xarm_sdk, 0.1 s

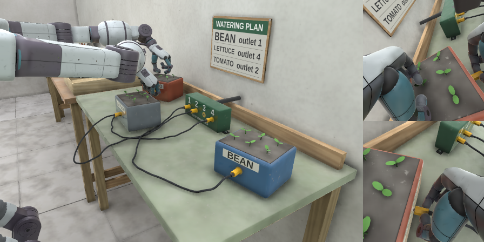R 792 334 861, 24 36 -90, 32 -91 -27, 2, tips 23 41 133, 27 71 136, 9 56 78. L 901 413 944, 5 -5 -100, -52 85 -6, 12, tips 21 -36 130, 26 -83 134, 9 -54 91. Base. Camera 226 -945 1306, 47 79 -40, 86 -51 0
right.set_servo_cartesian([792.3, 334.4, 861.0, -163.1, -19.5, 13.7])
right.set_gripper_position(15)
right.move_thumb(22.9, 41.0, 132.6)
right.move_index(27.0, 71.2, 135.7)
right.move_middle(9.0, 55.7, 78.3)
left.set_servo_cartesian([901.2, 412.7, 944.1, -176.3, 0.8, -148.4])
left.set_gripper_position(86)
left.move_thumb(21.3, -35.9, 129.9)
left.move_index(25.7, -82.7, 134.1)
left.move_middle(8.9, -54.2, 90.8)
base.move(0.0, 0.0, 0.0)

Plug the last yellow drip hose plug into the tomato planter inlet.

right.set_servo_cartesian([802.7, 342.2, 859.0, -163.2, -19.4, 14.1])
right.set_gripper_position(0)
right.move_thumb(27.8, 64.2, 120.3)
right.move_index(31.9, 48.2, 120.7)
right.move_middle(9.0, 56.1, 78.8)
left.set_servo_cartesian([901.7, 412.3, 932.0, -176.1, 0.5, -148.4])
left.set_gripper_position(109)
left.move_thumb(23.9, -33.1, 133.1)
left.move_index(25.3, -83.5, 134.8)
left.move_middle(8.9, -54.2, 90.9)
base.move(0.2, 0.1, 0.0)
